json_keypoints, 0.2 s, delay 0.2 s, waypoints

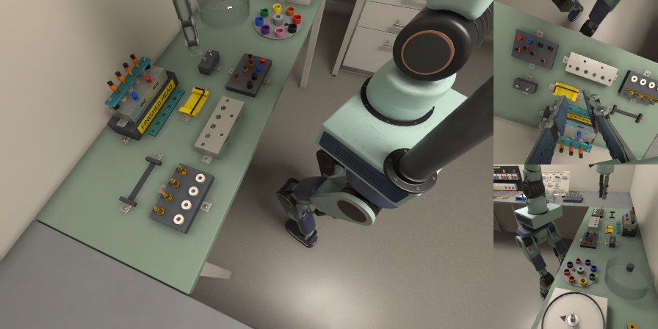R 384 255 1104, 0 0 -100, -86 51 0, 31. Camera -26 465 1430, 35 -27 -90, -68 -73 -5
{"arm": {"points": [384.1, 254.8, 1223.7, 406.1, 241.5, 1103.8, 362.6, 267.6, 1103.6]}}

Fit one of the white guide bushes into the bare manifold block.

{"arm": {"points": [322.8, 319.3, 1169.9, 348.6, 315.8, 1050.0, 298.3, 323.1, 1049.7]}}
